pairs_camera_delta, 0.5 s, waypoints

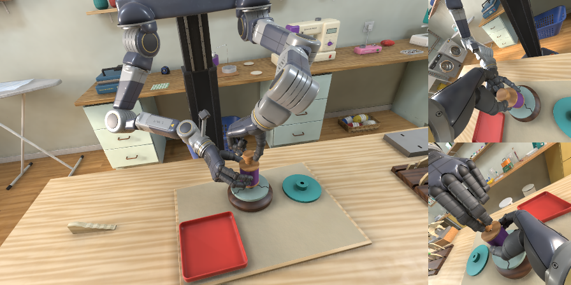R 96 84 631, 95 30 -2, -20 58 -79, 46, tips 16 17 124, 24 77 125, 6 78 125, -10 43 56, -22 41 51. L 92 28 591, 10 82 57, 69 35 -63, 30, tips 15 -24 125, 24 -69 125, 6 -69 126, -10 -40 66, -21 -39 60. Base. Camera 542, -11 -82 -57

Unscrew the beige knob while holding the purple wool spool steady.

R: position x=+0 y=+2 z=+0 rotation rx=+0.1 ry=+0.0 rz=+0.3 grip=-14 thumb thumb_x=+2 thumb_y=+43 thumb_z=-16 index index_x=-3 index_y=-24 index_z=-6 middle middle_x=-1 middle_y=-23 middle_z=-8 ring ring_x=+0 ring_y=+0 ring_z=+0 little little_x=+0 little_y=+0 little_z=+0 | L: position x=+2 y=+1 z=+1 rotation rx=-1.7 ry=-12.4 rz=-9.2 grip=-18 thumb thumb_x=+1 thumb_y=-12 thumb_z=-2 index index_x=-1 index_y=+5 index_z=-1 middle middle_x=+0 middle_y=+7 middle_z=-2 ring ring_x=+0 ring_y=+0 ring_z=-2 little little_x=+0 little_y=+0 little_z=-2 | base forward=+0 left=+0 turn_left=+0.0
